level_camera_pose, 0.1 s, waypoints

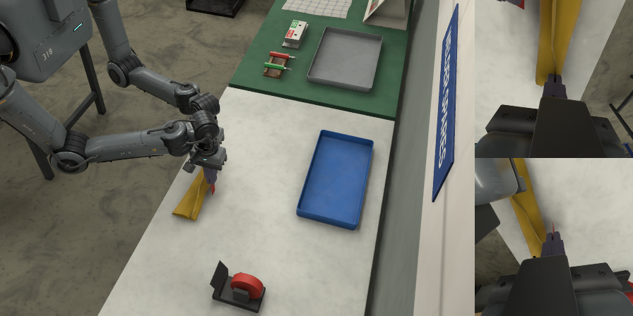R -84 1050 892, 5 100 -2, 94 -6 -35, 1. L -100 1085 1014, 0 100 0, -94 0 35, 2. Base. Camera 1976, 0 73 68, 100 1 0
R479763473505600498594494465001 L475771503500600500406500535002 B500500500

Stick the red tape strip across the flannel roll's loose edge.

R471763475505600498594494465000 L475771504500600500406500535000
